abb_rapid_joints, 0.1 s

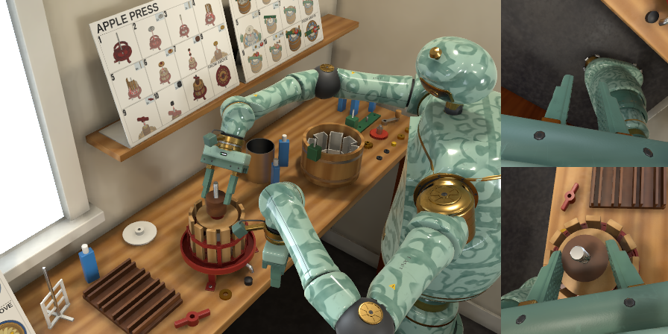R joints 101 0 -94 58 -84 65 -48, 571 137 221, 9 60 -80, 99 -14 1, 50. L joints 81 71 -69 127 -132 122 13, 374 311 181, 1 0 -100, 0 -100 0, 28. Torso joints 350. Base. Camera 225 1094 1057, 21 -78 -59, -96 -26 1
T_ROB_R: MoveAbsJ [100.7,0.3,-94.2,57.8,-84.3,64.7,-48.0], vmax, fine, tool0;
T_ROB_R: g_MoveTo 50.4;
T_ROB_L: MoveAbsJ [81.2,70.9,-68.7,127.1,-132.2,122.0,13.1], vmax, fine, tool0;
T_ROB_L: g_MoveTo 27.9;
Set_torso [349.6];
Set_base [0.0,0.0,0.0];

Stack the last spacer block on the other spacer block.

T_ROB_R: MoveAbsJ [100.6,0.2,-94.3,57.9,-84.3,64.6,-47.8], vmax, fine, tool0;
T_ROB_R: g_MoveTo 72.4;
Set_base [0.0,-0.1,0.0];
